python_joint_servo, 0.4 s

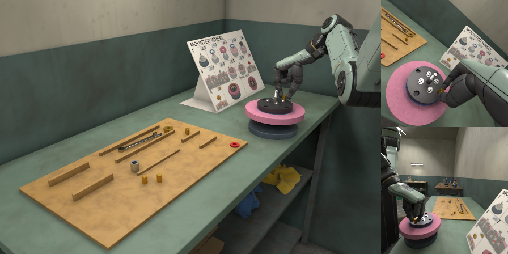R joints 44 32 77 33 -88 -56, 616 -346 123, 3 1 -100, 95 30 3, 1, tips 20 41 148, 22 68 149, 8 54 76, -14 51 67. Torso joints 734. Base. Camera -116 556 493, 75 -52 -41, -56 -83 0
arm.servo_j([0.767, 0.555, 1.346, 0.581, -1.543, -0.979])
arm.gripper.move(0.001)
arm.move_thumb(0.020, 0.041, 0.148)
arm.move_index(0.022, 0.068, 0.149)
arm.move_middle(0.008, 0.054, 0.076)
arm.move_ring(-0.014, 0.051, 0.067)
torso.move(0.734)
base.move(0.000, 0.000, 0.000)

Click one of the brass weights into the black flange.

arm.servo_j([0.765, 0.554, 1.351, 0.579, -1.548, -0.975])
arm.gripper.move(0.000)
arm.move_thumb(0.022, 0.054, 0.144)
arm.move_index(0.023, 0.057, 0.145)
